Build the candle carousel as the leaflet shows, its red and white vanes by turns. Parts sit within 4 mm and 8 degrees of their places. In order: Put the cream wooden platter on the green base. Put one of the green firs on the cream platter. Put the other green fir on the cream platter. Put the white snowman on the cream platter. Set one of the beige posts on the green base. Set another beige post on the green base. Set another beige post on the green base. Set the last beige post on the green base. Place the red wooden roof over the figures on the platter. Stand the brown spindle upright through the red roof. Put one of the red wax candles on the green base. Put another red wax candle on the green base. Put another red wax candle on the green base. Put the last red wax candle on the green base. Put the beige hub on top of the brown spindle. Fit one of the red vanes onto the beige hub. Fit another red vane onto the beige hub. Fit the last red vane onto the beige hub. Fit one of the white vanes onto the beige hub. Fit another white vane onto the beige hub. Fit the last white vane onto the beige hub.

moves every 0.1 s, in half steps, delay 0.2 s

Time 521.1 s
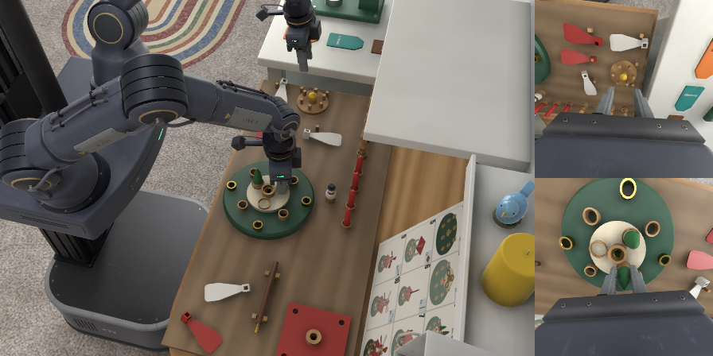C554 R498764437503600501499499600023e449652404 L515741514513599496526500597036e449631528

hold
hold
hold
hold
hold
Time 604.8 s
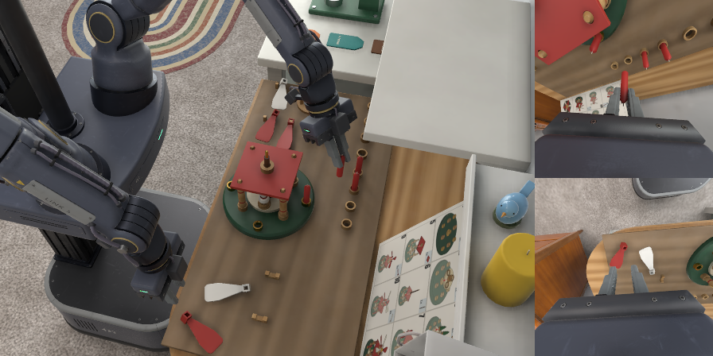C554 R449741361513599497525500597026e387626374 L527733434532589467572500570013e464640503

L417444522501480502500
L413450519501478502500
L409456519501478502500
L405462516500476500500
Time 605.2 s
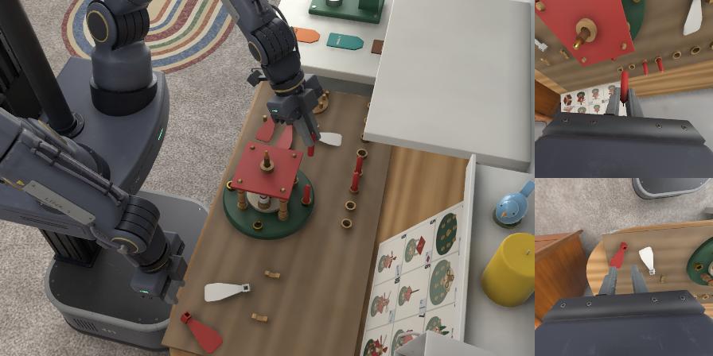C554 R449741361513599497525500597026e387626374 L511722438536589472561500579013e448628506

L402474514500476500500
L400488510500474500500
L403508506500474500500
L408526504500474500500
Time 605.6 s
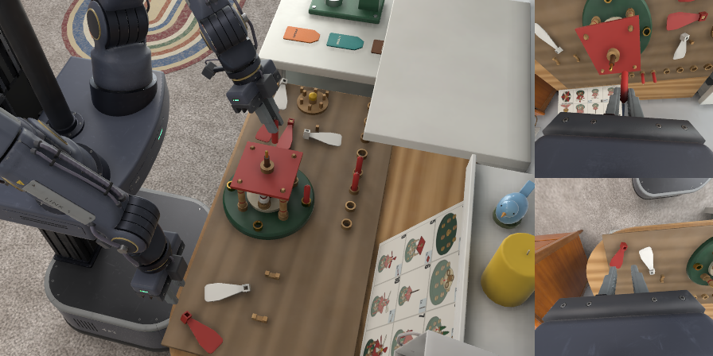C554 R449741361513599497525500597026e387626374 L491717441540589479546500589013e432621508

L418552501499476498500
L432572498499480498500
L452588497499484498500
L465596497500488500500e488518396
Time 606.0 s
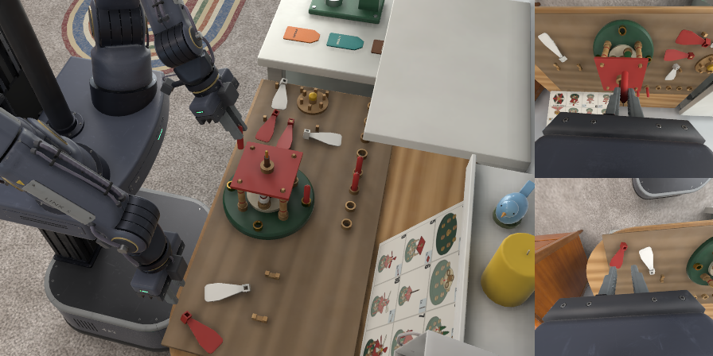C554 R449741361513599497525500597026e387627374 L475726441545588486531500595013e424619500

L479596499498494501500e485528386
L489592501
R499498503 L495578503
L496554502
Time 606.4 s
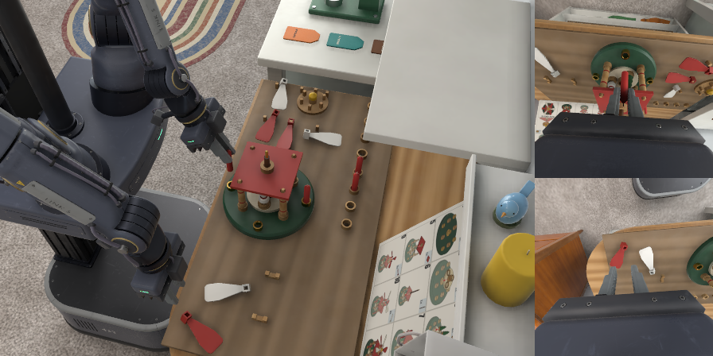C554 R449741361513599497525500597026e388626374 L470746440545588488526500597013e420625477

L499526503500498500500
hold
hold
hold
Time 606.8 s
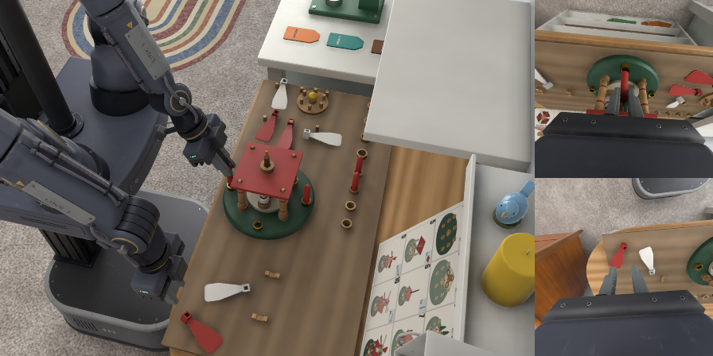C554 R449741361513599497525500597026e388626374 L470753441546588488525500597013e414631464

hold
hold
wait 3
L498504501
L496508502
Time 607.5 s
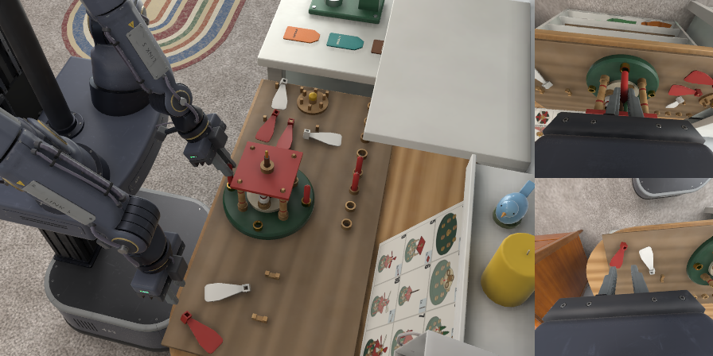C554 R449741361513599497525500597026e388626374 L470753440545588488525500597013e414631464

L496508502
L498508501
L498510501
L499512503498500501500
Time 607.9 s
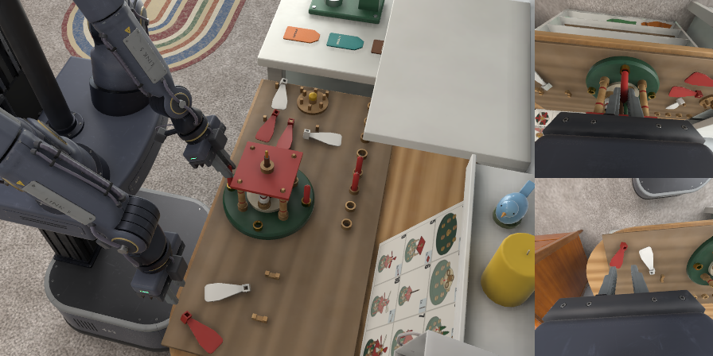C554 R449741361513599497525500597026e388626374 L470755440545588488526500597013e411633461

L499514503
L496516502
L496514502
L496512502
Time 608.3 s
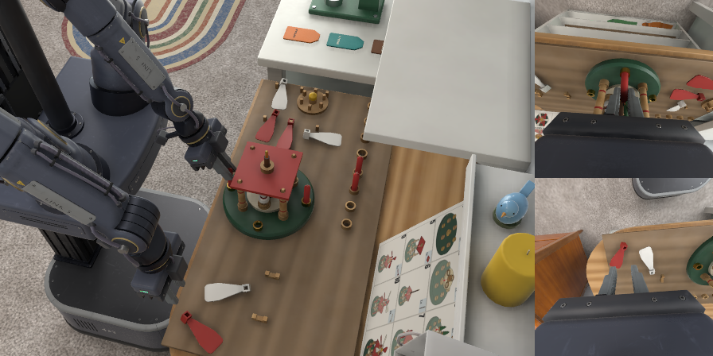C554 R449741361513599497525500597026e388626374 L470757440545588488525500597013e405638454

L498504501
L498500501
hold
hold
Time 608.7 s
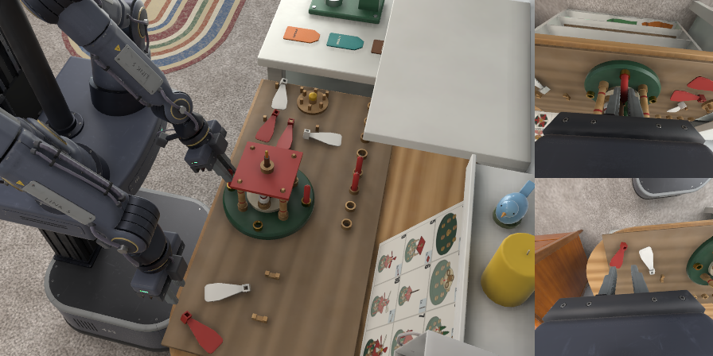C554 R449741361513599497525500597026e388626374 L470758440546588488525500597013e404639453

L498498501500500500513
hold
hold
hold
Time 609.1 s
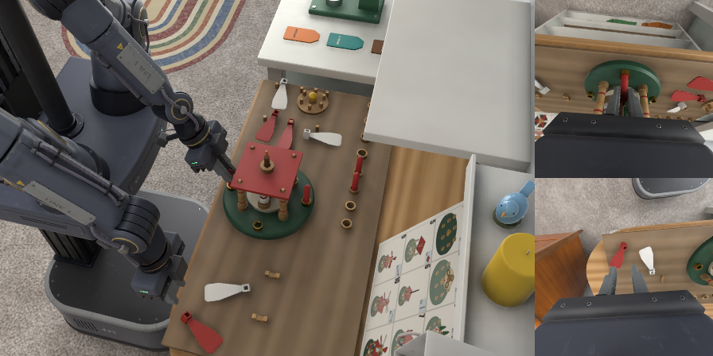C554 R449741361513599497525500597026e388626374 L470758440546588488525500597013e405638454

hold
hold
L497498504
L497482504501500502500
L499460503e587436593
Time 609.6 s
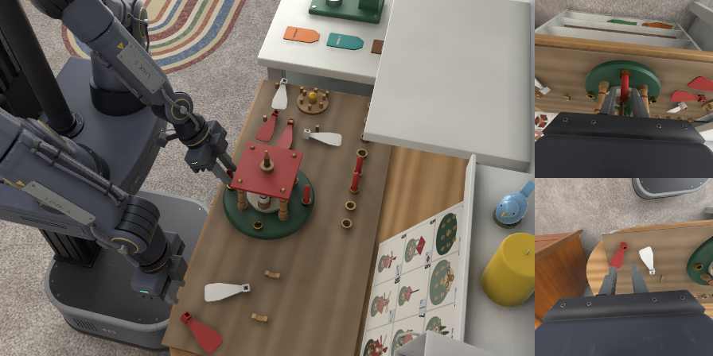C554 R449741361513599497525500597026e388626374 L470758440545588488525500597026e405638454

L503434501497500499500e601426630
L503418501e578440638
L512396501e556450647
L526388503
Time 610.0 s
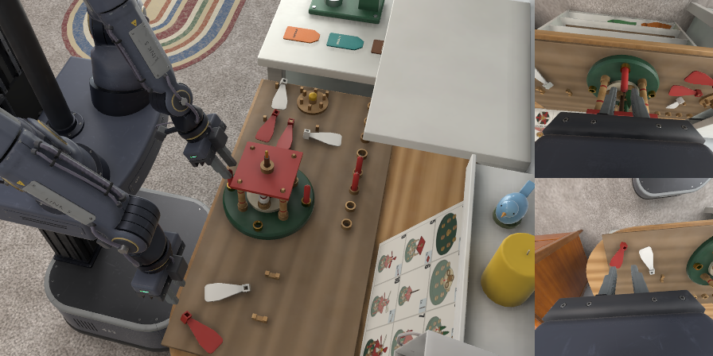C554 R449741361513599497525500597026e388626374 L470749440545588488526501597026e422625477

L556394505
L587416503
L609456503
L622488501502500499500
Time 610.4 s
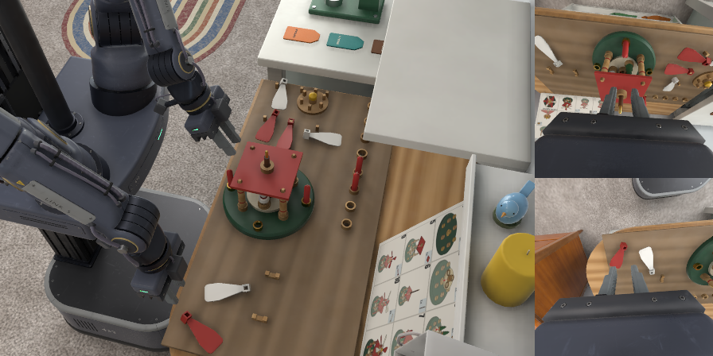C554 R449741361513599497525500597026e388626374 L478728441545588487525501597026e429621499

L627520503
L626536501
L620550502500500500500
L615556502
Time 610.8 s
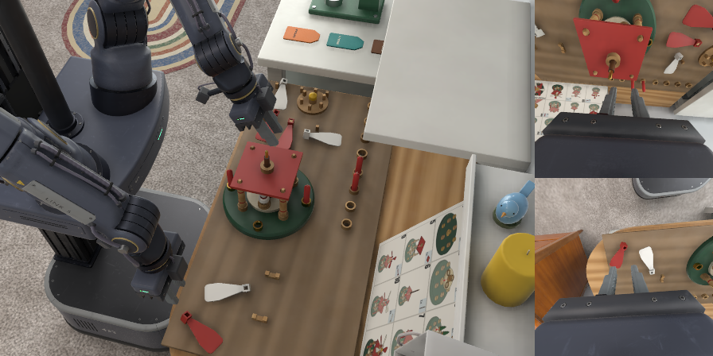C554 R449741361513599497525500597026e388626374 L503727441544589489525500597026e443626496

L609566503
L606570502
L597570501
L581564502
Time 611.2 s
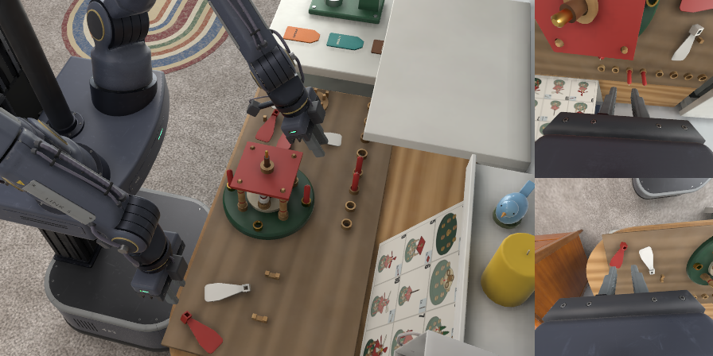C554 R449741361513599497525500597026e387626374 L523737441544589489525500597026e455635491

L555550502
L531536500
L513516498
hold
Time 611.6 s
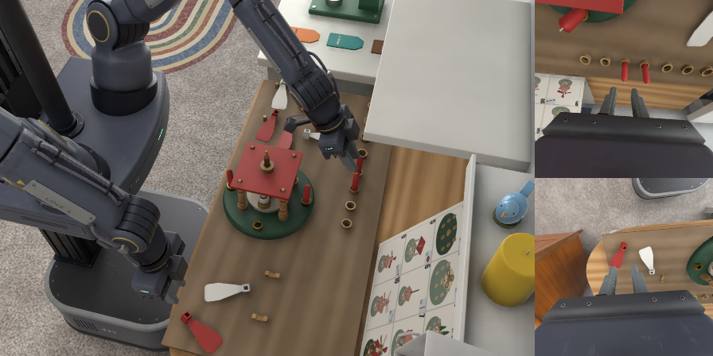C554 R449741361513599497525500597026e387626374 L541751441544589489525500597026e469650488

hold
L498500501500500500500
hold
hold
L498508501501500506500
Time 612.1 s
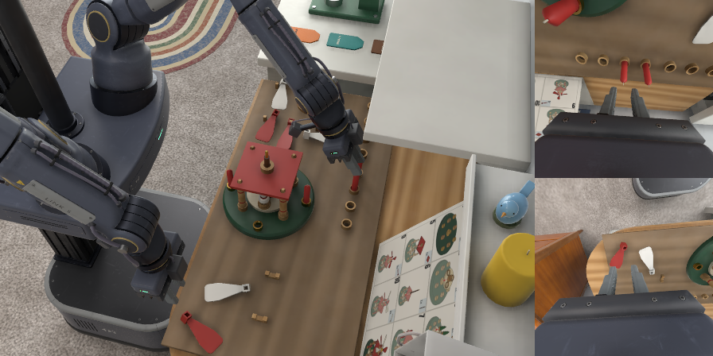C554 R449741361513599497525500597026e387626374 L542752441544589489525500597026e470651487

L500522500504500512500
L500540500505500520500
L500548500505500524500
L499542503505500522500
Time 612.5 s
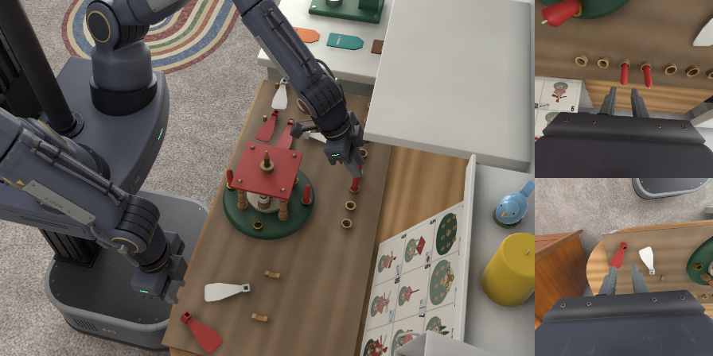C554 R449741361513599497525500597026e387626374 L542756440539592490525500597026e474655488

L499530503504500516500
L496516502
hold
L498498501500500500500
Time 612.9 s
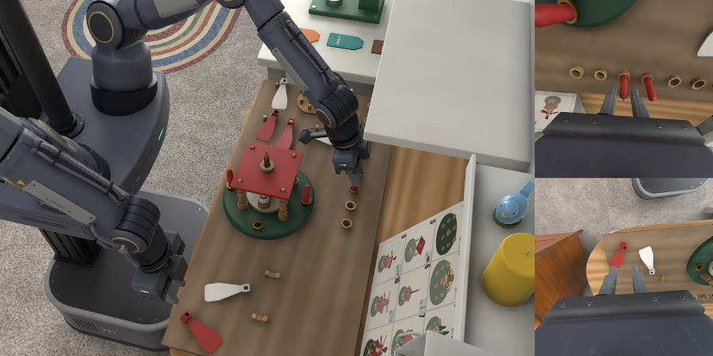C554 R449741361513599497525500597026e387626374 L542764441526596493525500597026e479663488

hold
hold
L498498501500500500482
hold
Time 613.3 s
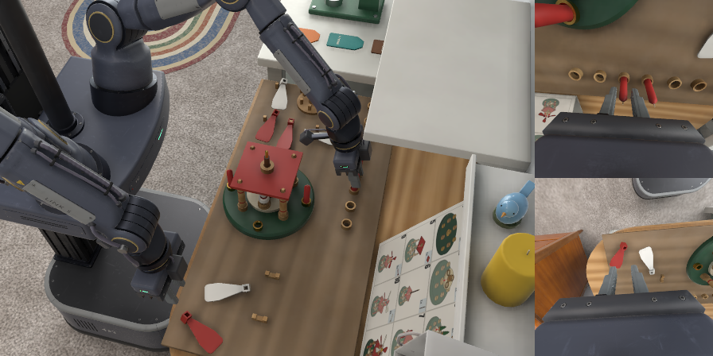C554 R449741361513599497525500597026e387626374 L542764440525597494525500597026e479664488

hold
hold
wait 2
L499496503
L498478501500500500494
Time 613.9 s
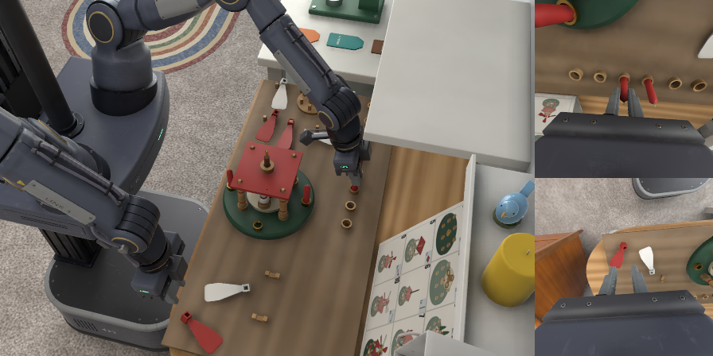C554 R449741361513599497525500597026e387626374 L542764440525597494525500597013e479664488

L496456500500498500500
L483434493499486503500
L470422488498472505500
L455422482498460505500
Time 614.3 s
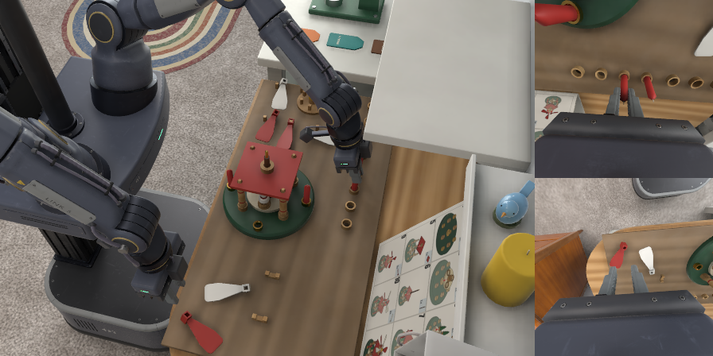C554 R449741361513599497525500597026e387626374 L542760440525597494525500597013e478661488

L450424480498456505500e462456483
L444426477499454507500e461460481
L441428476499454507500e461464480
L440432474500452504500e458466474
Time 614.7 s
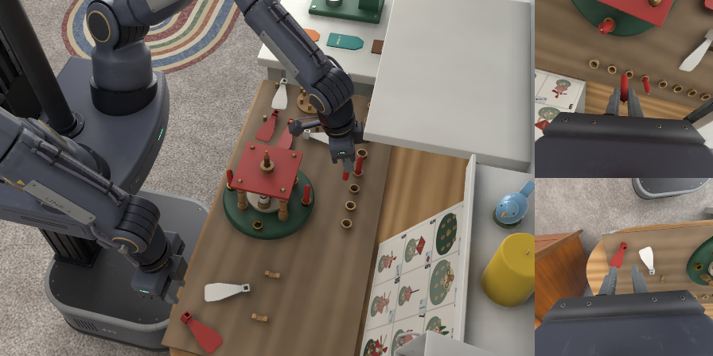C554 R449741361513599497525500597026e387626374 L533743436523597499496502600013e468649485

L438434475502452504500
L437440473502452504500
L435442472501450502500
L434450471501450502500
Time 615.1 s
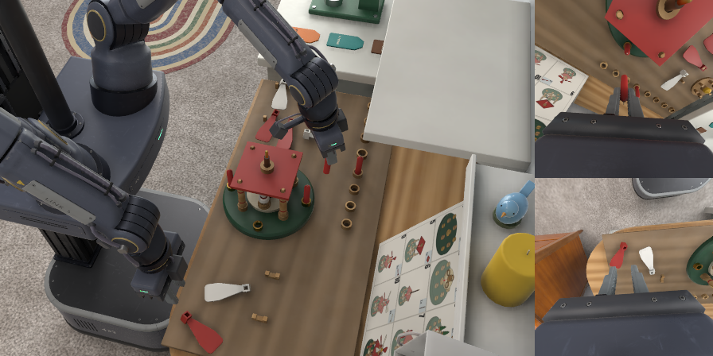C554 R449741361513599497525500597026e387626374 L521729431518598507463500593013e459643480

L428456469503448501500
L427468470504446500500
L426480468504444498500
L426502468503442496500
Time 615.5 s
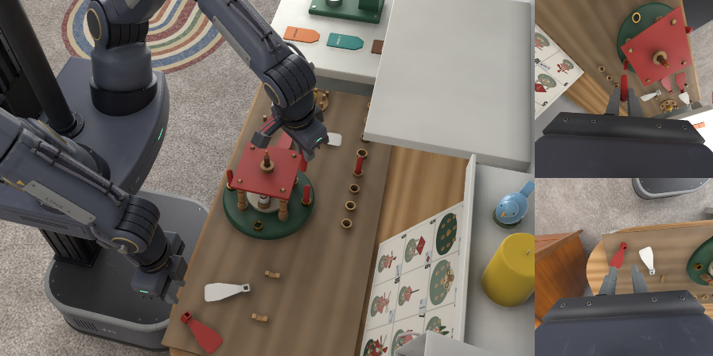C554 R449741361513599497525500597026e387626374 L507719424514598514433499574013e451639474

L431526470504446496500
L441552476505454497500
L453572481504462498500
L465586488501472497500
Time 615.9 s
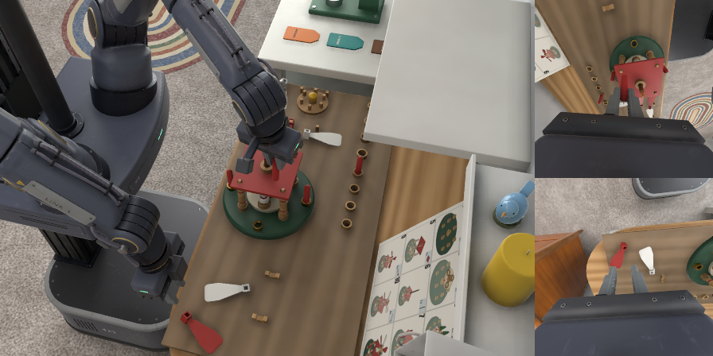C554 R449741361513599497525500597026e387626374 L493721417509597522410499543013e444641465

L476594492501480497500
L485594496
L490590498e515538472
L494572501e515532481
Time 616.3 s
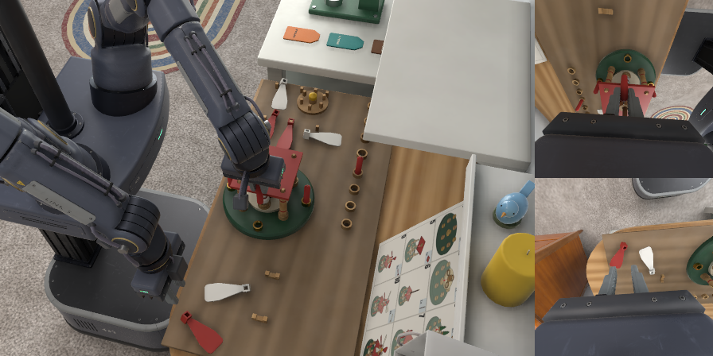C554 R449741361513599497525500597026e387626374 L486739415506597525403500526013e444647457

L498550501e513524487
L498524501
hold
hold
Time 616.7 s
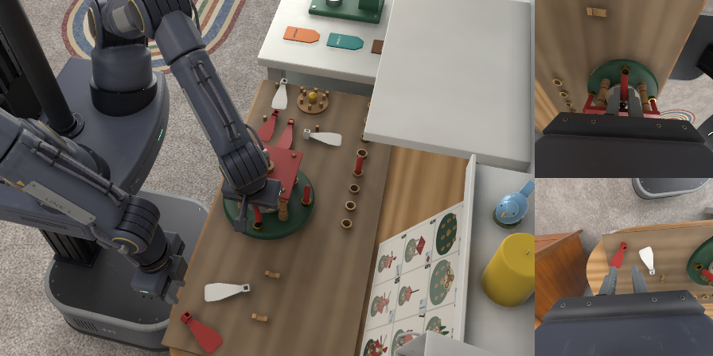C554 R449741361513599497525500597026e387626374 L485753414506597525403500526013e446652454

hold
hold
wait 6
L497504499502500499500
L495510498
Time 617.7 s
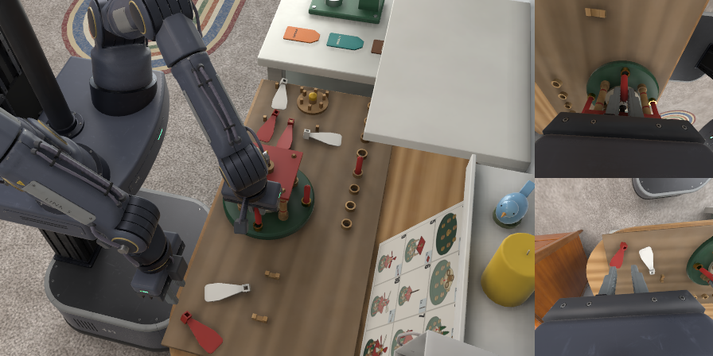C554 R449741361513599497525500597026e387626374 L485753414506597525403500526013e446652454

L495512498
L498508501
L498510501
L499512503
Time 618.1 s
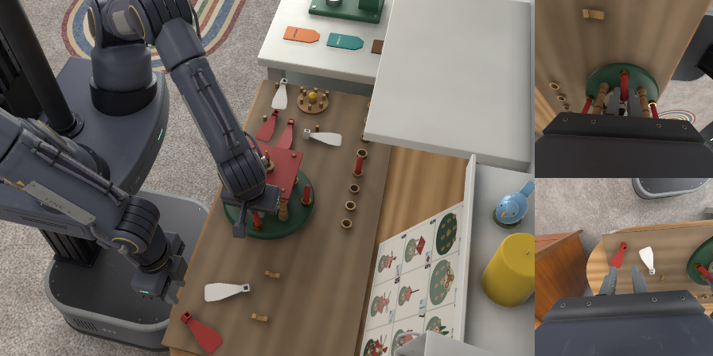C554 R449741361513599497525500597026e387626374 L485756414507596526403500526013e446653453

L499514503
L498514501
L498516501
L498516501
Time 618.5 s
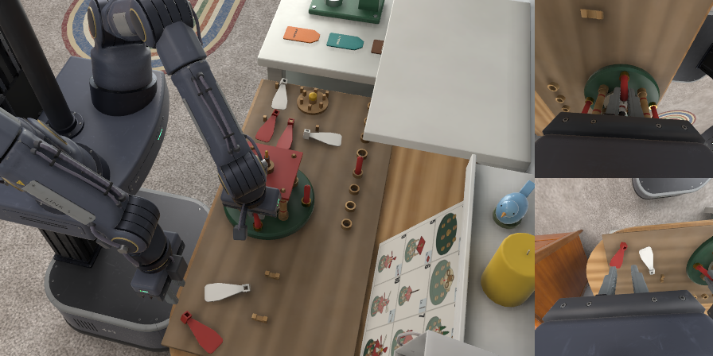C554 R449741361513599497525500597026e388626374 L485757414507596526403500526013e446654452

L498508501
L498502501
L498500501
hold
hold
L498500501500500500513
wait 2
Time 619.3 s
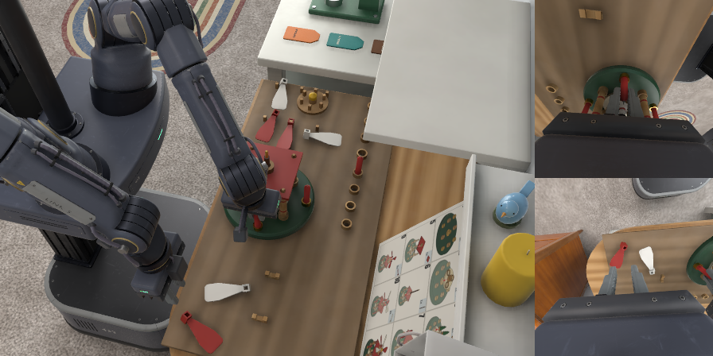C554 R449741361513599497525500597026e387626374 L485759414507596526403500526013e447655452

hold
hold
hold
L499488503
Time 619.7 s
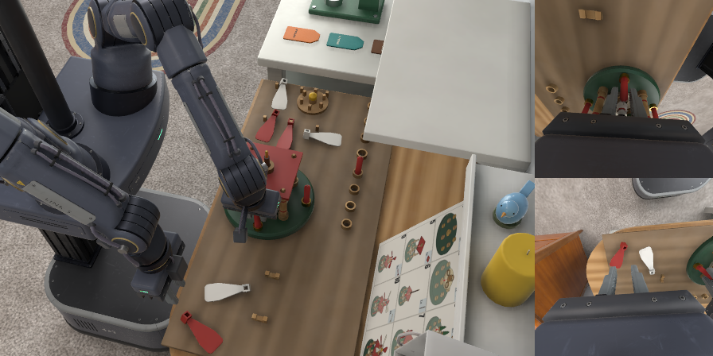C554 R449741361513599497525500597026e387626374 L485759414507596527403500526026e446656451

L499470503
L499446503
L499424503
L512410510498512501500
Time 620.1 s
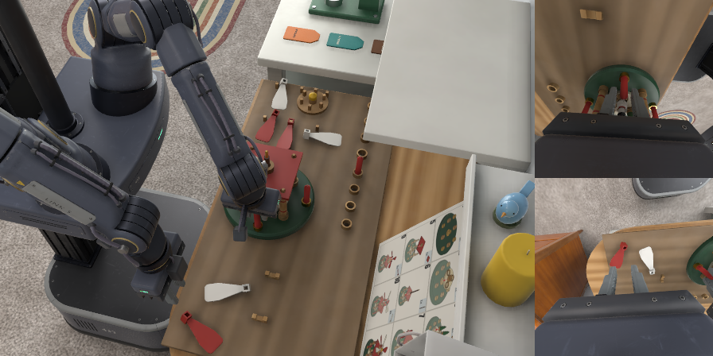C554 R449741361513599497525500597026e387626374 L485755414507596526403500526026e446653453

L531400522494534501500
L553414538492558502500
L570442550492574502500
L585472558493584499500
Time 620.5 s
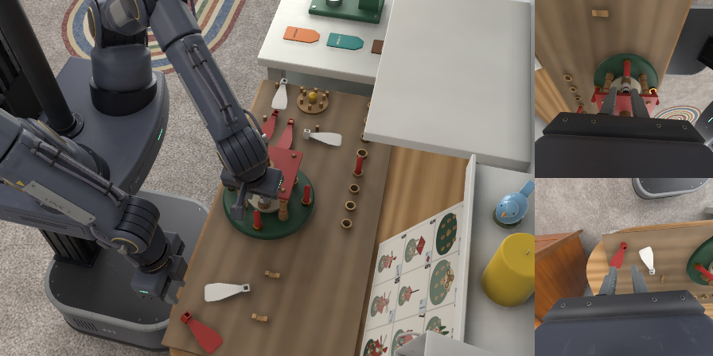C554 R449741361513599497525500597026e388626374 L489737416510597522408500540026e445642464

L591494561496586496500e548484581
L591510561498586492500
L589522561499584489500
L590530562500582487500
